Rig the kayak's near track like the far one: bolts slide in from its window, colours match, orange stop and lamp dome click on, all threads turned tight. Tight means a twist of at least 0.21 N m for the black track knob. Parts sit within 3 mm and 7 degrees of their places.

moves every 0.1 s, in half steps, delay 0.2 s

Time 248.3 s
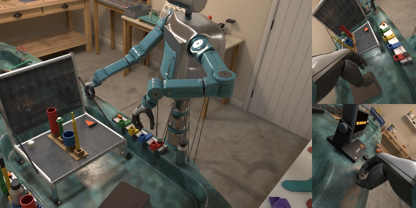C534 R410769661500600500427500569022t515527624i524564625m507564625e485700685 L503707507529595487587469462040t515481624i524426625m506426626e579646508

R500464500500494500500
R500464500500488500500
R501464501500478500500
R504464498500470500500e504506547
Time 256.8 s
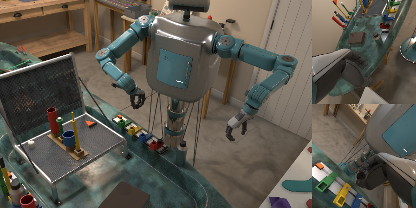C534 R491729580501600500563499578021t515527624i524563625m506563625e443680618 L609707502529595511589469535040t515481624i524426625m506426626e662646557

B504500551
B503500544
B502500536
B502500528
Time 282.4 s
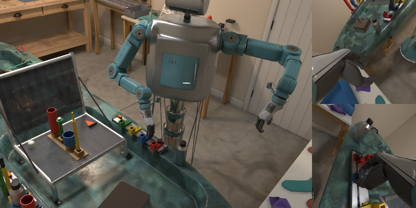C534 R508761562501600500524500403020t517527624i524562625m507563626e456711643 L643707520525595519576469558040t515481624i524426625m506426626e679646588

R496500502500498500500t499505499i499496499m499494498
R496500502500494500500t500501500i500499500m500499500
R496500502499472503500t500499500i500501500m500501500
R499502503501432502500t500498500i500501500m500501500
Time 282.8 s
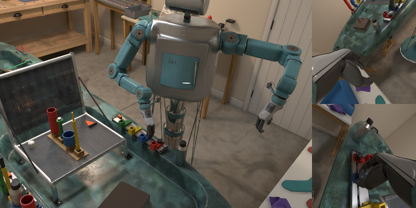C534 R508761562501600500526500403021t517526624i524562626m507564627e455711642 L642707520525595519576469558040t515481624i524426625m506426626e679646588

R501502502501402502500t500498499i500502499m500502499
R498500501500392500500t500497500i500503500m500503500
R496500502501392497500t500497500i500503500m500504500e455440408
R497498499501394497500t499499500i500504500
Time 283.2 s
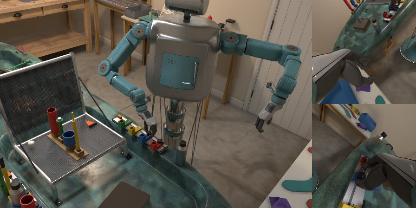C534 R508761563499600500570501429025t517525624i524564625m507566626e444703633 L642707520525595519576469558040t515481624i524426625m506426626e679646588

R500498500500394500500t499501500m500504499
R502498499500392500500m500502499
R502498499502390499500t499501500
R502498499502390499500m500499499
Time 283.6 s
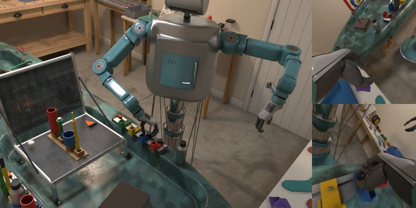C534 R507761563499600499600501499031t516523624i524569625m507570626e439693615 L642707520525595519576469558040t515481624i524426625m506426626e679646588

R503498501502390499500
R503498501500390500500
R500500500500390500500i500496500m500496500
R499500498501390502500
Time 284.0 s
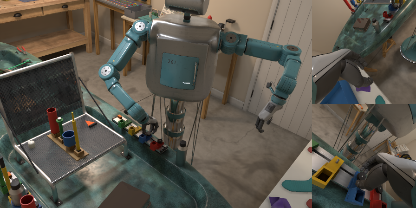C534 R508761563500600500570500572030t516524624i524569625m507569625e451692597 L642707520525595519576469558040t515481624i524426625m506426626e679646588

R501500497501424502500i500495500m500496500
R502500499501506502500i500495500m500496500
R500500500501578502500i500495500m500496500e454508534
R498500501500606500500i500501500m500496500
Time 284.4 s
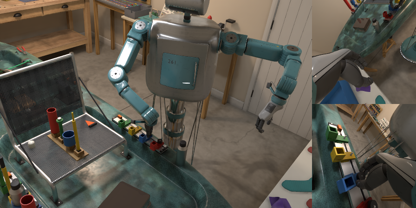C534 R508761563500600500517500599026t516524624i524564625m507565625e463689586 L643707520525595519576469558040t515481624i524426625m506426626e679646588

R500500500500610500500t500501500i499499500m499500500
R500502500500612500500t501506499i499497499m500498499
R499502498500612500500t502511498i499494498m500496498
R497500499500612500500t502513497i499494498m500494497
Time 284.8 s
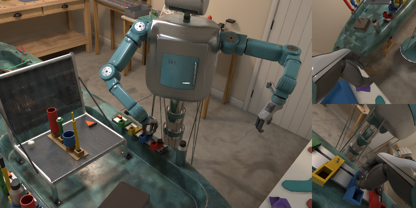C534 R508761563500600500580500560024t515524624i524562625m506563625e452692596 L642707520525595519576469558040t515481624i524426625m506426626e679646588

R497500499500612500500
R500500500499608498500i499493498m499492497
R500498500497606499500t502510498e493530593
R500498500497606499500
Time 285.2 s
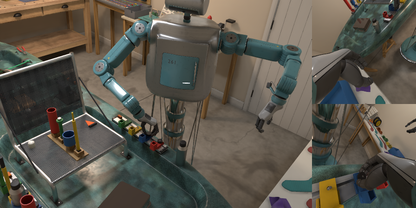C534 R508761563499600501596501473020t515527624i524561625m506564625e439695618 L643707520525595519576469558040t515481624i524426625m506426626e679646588

R500500500498608501500t501507499i499495499m500495499
R499498498498608501500t500502500i500499500m500499500e579566594
R496498500498592501500t500500499i500501500m500501500
R498500501498514501500t500500499i500502500m500502500
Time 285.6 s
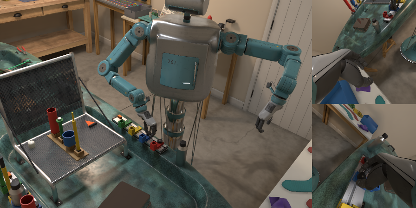C534 R508761563500600501558501419021t515526624i524561625m506563625e444703632 L642707520525595519576469558040t515481624i524426625m506426626e679646588

R500500500498434501500t501498500i500502500m500502500
R497500499500396500500i500502499m500502499
R497500499500390500500t500498500
R498498501500392500500t500501500i500501500e470448406
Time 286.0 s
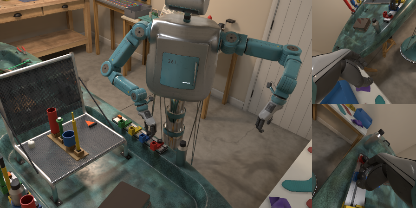C534 R508761563499600500563500423025t515525624i524564625m506566626e447705636 L642707520525595519576469558040t515481624i524426625m506426626e679646588

R500498500501394497500
R502498499501390497500
R501498497501388497500i500501500m500501500
R502498499502388499500i500504500m500502500
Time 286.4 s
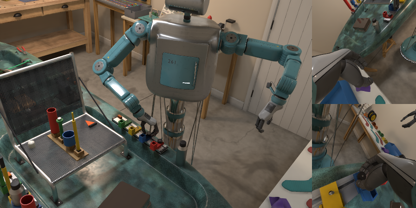C534 R508761563499600500600501490026t515525624i524565625m506567625e439694617 L642707520525595519576469558040t515481624i524426625m506426626e679646588

R503498501500388500500
R503498501500388500500
R500500500500388500500t500499500i499497500m500498500
R501500497500388500500i499495500m500496500
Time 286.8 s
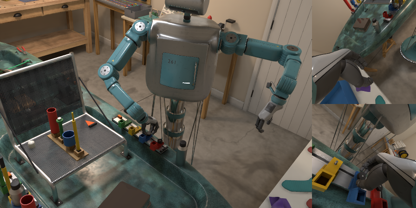C534 R508761563500600500568500574028t516526624i524569625m506569625e453691595 L642707520525595519576469558040t515481624i524426625m506426626e679646588

R503500497501402502500i500495500
R502500499501478502500i500495500m500496500
R500500500501562502500t499499500i500495500m500496500
R498500501500602500500i500501500m500496501e437512550
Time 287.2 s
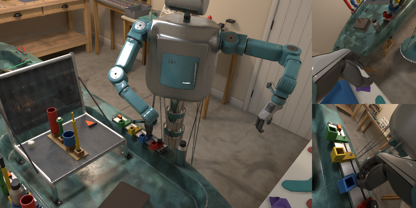C534 R508761563500600500519500598025t516524624i524564625m506565625e463689586 L643707520525595519576469558040t515481624i524426625m506426626e679646588

R500500500500610500500i500502500m500499501
R499500498500610500500t501504500i500497499m500499499
R497502499500610500500t503509499i499493499m500497498
R498502501499612498500t503513498i499492498m500494497
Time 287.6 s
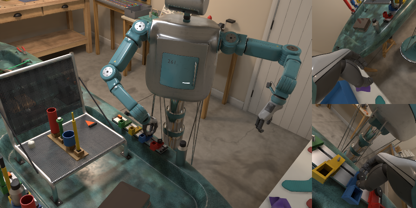C534 R508761563499600500583500556024t514524624i524563625m506563626e450692599 L643707520525595519576469558040t515481624i524426625m506426626e679646588

R498500501499612498500
R498500501500608500500t502512497i499492498m500492497
R500500500500606500500e486524587
R500500500497606499500e514544597
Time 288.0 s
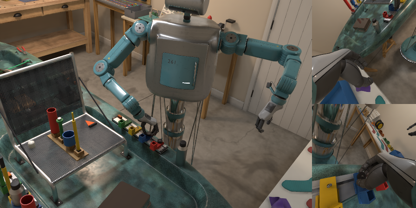C534 R508761563499600501598501479020t515528624i524561626m506564625e440695617 L643707520525595519576469558040t515481624i524426625m506426626e679646588

R500500500497608499500
R500500500498610501500
R499500498498608501500
R497498499498574501500
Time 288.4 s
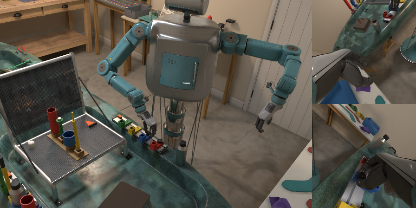C534 R508761563500600501562500421020t514527624i525560626m506563625e443702632 L642707520525595519576469558040t515481624i524426625m506426626e679646588

hold
R498500501499506503500
Rt503510498i498494498m499493497
Rt503508498m500494498
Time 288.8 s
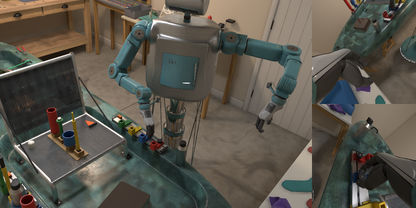C534 R508761563500600500524500403020t515527624i525560626m506563625e457711644 L642707520525595519576469558040t515481624i524426625m506426626e679646588

Ri499495498m500495498
R500500500500496500500t500503499i500498499m500498499
R500500500500488500500t499500500i501500500m500501500
R503500501500452500500t499499500i500501500
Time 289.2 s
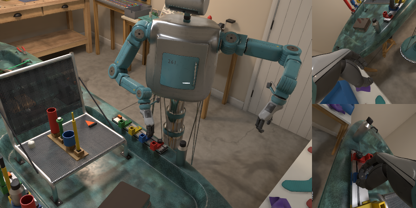C534 R508761563500600500524500403021t516526624i524561626m506563625e457711644 L642707520525595519576469558040t515481624i524426625m506426626e679646588

R503500501500414500500t499499500i500502500m500502500
R500500500502396499500t500498500i500502500m500502500
R497500499502392499500t500496500i500504500m500504500e440434404
R497498499500390500500i500503500m500503500
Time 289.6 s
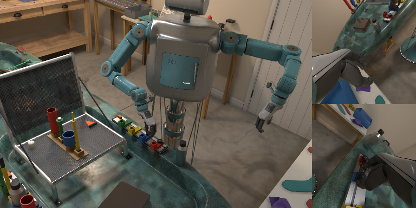C534 R508761563499600500570501429025t515524624i525563626m506565626e443702631 L642707520525595519576469558040t515481624i524426625m506426626e679646588

R498498501499390498500t500499500i499506500m500503500
R500498500501390497500t500502500
R502498499502390499500t500503500i499503500
R502498499502390499500
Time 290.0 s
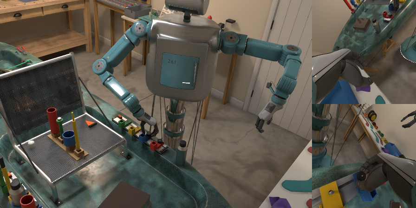C534 R507761563499600499600501490032t515522624i524568626m506569626e439694617 L642707520525595519576469558040t515481624i524426625m506426626e679646588

R503500501502390499500
R503500501500390500500
R502498499500390500500t499499501i500497500m500497500
R501498497501390502500t498499500i500494500m500494500
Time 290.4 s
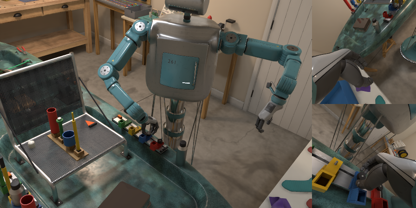C534 R508761563500600500569500573030t517525624i524570626m506569626e453691595 L642707520525595519576469558040t515481624i524426625m506426626e679646588

R501500497501398502500i500494500
R502500499501470502500i500494500m500494500
R500500500501556502500i500494500m500494500
R498500501500600500500i500493499m500494499
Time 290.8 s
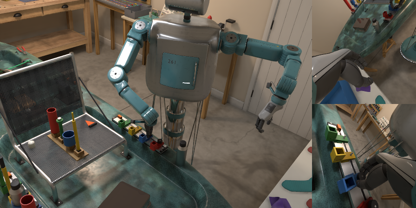C534 R508761563500600500514500599025t515524624i524564626m506564626e463689586 L643707520525595519576469558040t515481624i524426625m506426626e679646588

R498500501499610498500t501504500i500498499m500498499e430514564
R499500498500612500500t502509499i499498499m500496498
R498500496500612500500t504514497i499496498m499494497
R497500499500612500500i499494498m499492496
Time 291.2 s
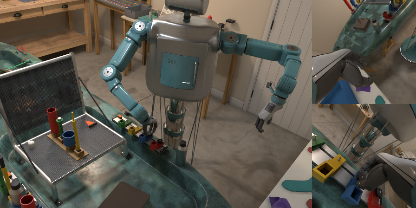C534 R508761563499600500581500558022t514524624i524561626m507562626e450692599 L643707520525595519576469558040t515481624i524426625m506426626e679645588

R498500501499612498500
R498500501499610498500t502511497
R500500500499606498500e484522588
R500500500499608498500e511544595
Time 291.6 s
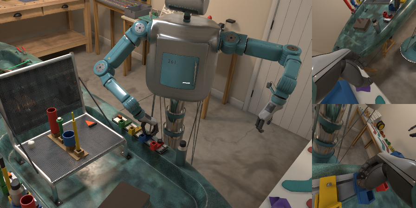C534 R508761563499600500598501481020t515526624i524561625m506562625e440695617 L642707520525595519576469558040t515481624i524426625m506426626e679645588

R500500500500610500500t501510498i499495498m500494497
R500498500498610501500t500504499i499498499m500497499
R500498500498606501500t501500500i500501500m500501500
R500498500498540501500t501499500i500501500m500501500
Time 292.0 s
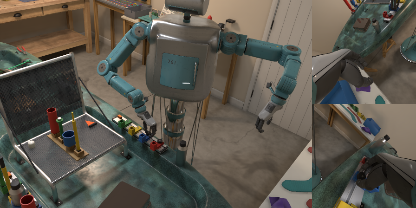C534 R508761563500600501555501417021t515526624i524561625m506562625e447705636 L642707520525595519576469558040t515481624i524426625m506426626e679646588

R501500502498454501500t501498500i500502500m500501500
R500502500500404500500t500498500i500502500m500501500
R497500499500392500500t500497500i500504500m500503500e436434408
R497498499499392498500t500499500
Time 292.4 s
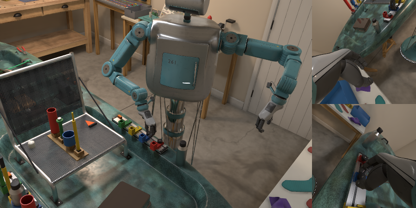C534 R508761563499600500559501419025t516524624i524563625m506564626e448706637 L643707520525595519576469558040t515481624i524426625m506426626e679646588

R500498500501392497500t500501500
R500500500502392499500t500502500i500504500m500503499
R502498499502390499500i500503500
R503498501502388499500m500502500
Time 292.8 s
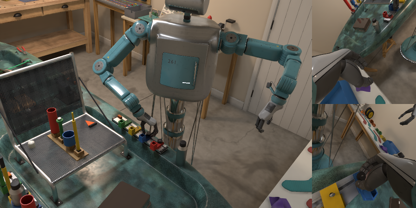C534 R507761563499600500600501495029t515523624i524567625m506567626e440694614 L642707520525595519576469558040t515481624i524426625m506426626e679646588

R503498501500388500500
R503500501500388500500
R502500499500388500500i500499500m500499500
R501500497500390500500i500495500m500495500
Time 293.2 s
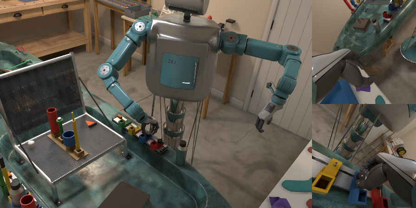C534 R508761563500600499579500562029t516525624i524569625m506570625e448692600 L642707520525595519576469558040t515481624i524426625m506426626e679646588

R503500497501392502500m500495500
R503500497501454502500i500495500m500495500
R502500499501540502500i500495500m500495500
R499500503500594500500t499499500i500495500m500495500
